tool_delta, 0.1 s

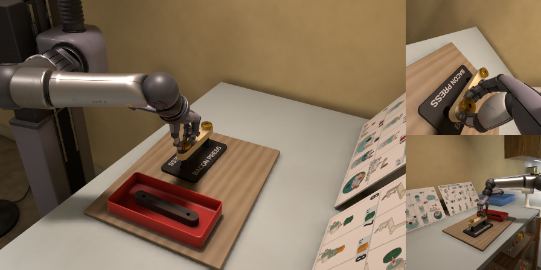R -35 466 681, -1 100 -2, 52 2 86, 22, tips 11 23 104, 20 57 105, 6 59 105, -8 34 52. Base. Camera 559, 1 54 84, 100 -3 0

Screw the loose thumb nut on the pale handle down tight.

R501502500498501576485t502509498i499492498m500492497r500500498 B500500500
